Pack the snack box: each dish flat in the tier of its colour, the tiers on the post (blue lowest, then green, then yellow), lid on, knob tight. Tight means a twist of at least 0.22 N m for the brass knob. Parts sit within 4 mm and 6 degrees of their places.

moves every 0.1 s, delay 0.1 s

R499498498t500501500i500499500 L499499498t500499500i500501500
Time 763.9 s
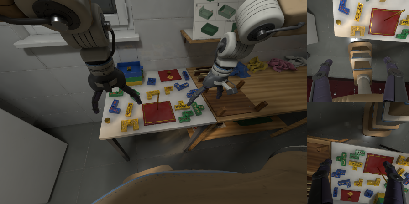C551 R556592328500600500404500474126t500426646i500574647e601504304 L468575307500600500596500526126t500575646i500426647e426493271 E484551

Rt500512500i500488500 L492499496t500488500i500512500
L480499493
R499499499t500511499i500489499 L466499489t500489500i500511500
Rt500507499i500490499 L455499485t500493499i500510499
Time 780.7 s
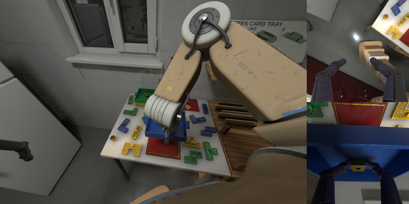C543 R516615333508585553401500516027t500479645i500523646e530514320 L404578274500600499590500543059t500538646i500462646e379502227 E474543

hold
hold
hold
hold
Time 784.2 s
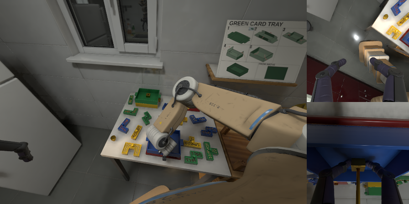C543 R517660332507585551401499516036t500474646i500527646e531559324 L404578273500600500590500543059t500538646i500462646e378502227 E474543

Ri500503500
R501498499
R502491499
R503482498499498499500
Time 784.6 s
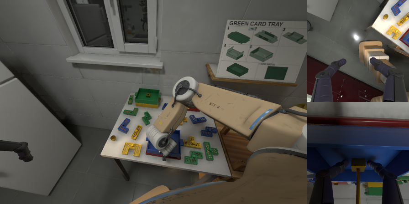C543 R517659332507585551401499516045t500469646i500531646e531559324 L404577273500600500590500543059t500538646i500462646e378502227 E474543

R507472493495490495500
R515468490491481491500t500505500i500494500
R529475497489474490500t500503501i500498500e547470520
R541484507489470492500t500508499i500487497e585482520
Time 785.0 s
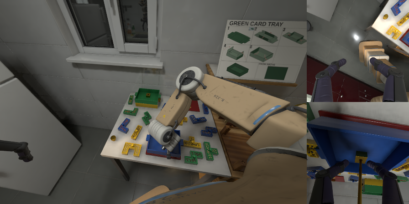C543 R520650329506588547400506501043t500470646i500530646e535549328 L404578273500600500590500543059t500538646i500462646e379502227 E474543

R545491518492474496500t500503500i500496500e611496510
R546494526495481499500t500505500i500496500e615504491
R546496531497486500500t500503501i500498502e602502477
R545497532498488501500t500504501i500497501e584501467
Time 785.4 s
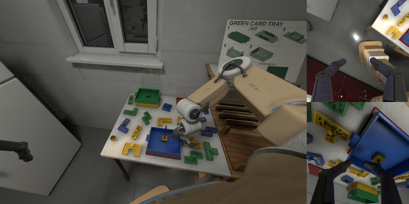C543 R537645336498593536407511464030t500476646i500523646e577546331 L404577273500600500590500543059t500538646i500462646e378502227 E474543

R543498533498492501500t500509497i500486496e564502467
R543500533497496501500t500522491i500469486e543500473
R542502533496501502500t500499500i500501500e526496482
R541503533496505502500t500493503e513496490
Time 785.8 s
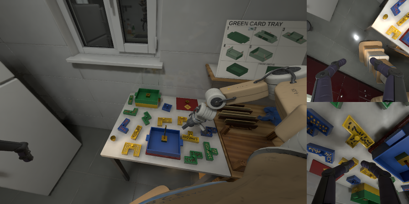C543 R558645352492595530412507454000t500491642i500504641e607545316 L404577273500600500590500543059t500538646i500462646e378502227 E474543

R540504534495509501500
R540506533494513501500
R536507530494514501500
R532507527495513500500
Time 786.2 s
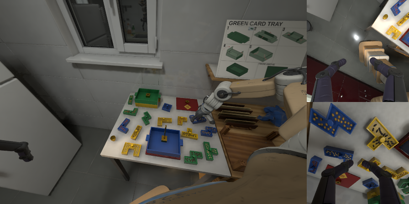C543 R575649366493597523406501467021t500481646i500519646e606546317 L404577273500600500590500543059t500538646i500462646e378502227 E474543

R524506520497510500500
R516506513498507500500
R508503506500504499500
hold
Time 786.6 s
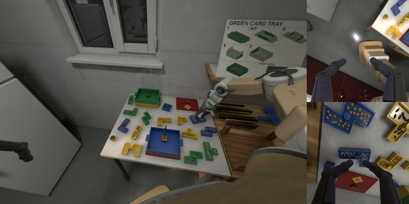C543 R584652374495598519402499479022t500480646i500519646e602548319 L404577273500600500590500543059t500538646i500462646e378502227 E474543

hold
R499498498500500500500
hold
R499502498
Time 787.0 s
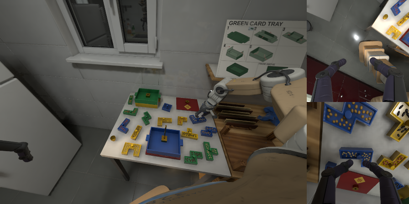C543 R585652375496598519402500480022t500480646i500519646e602549320 L404577273500600500590500543059t500538646i500462646e378502227 E474543

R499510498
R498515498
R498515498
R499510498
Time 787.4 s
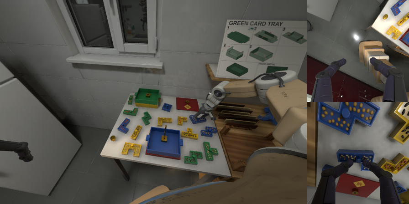C543 R584657374496598519402500480022t500480646i500519646e600551320 L404577273500600500590500543059t500538646i500462646e378502227 E474543

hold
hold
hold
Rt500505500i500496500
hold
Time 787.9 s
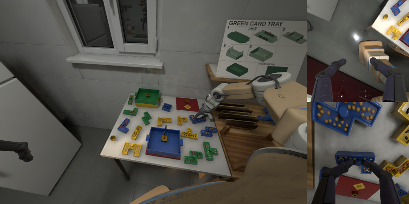C543 R584659374496598519402500480022t500481646i500519646e599553321 L404577273500600500590500543059t500538646i500462646e378502227 E474543

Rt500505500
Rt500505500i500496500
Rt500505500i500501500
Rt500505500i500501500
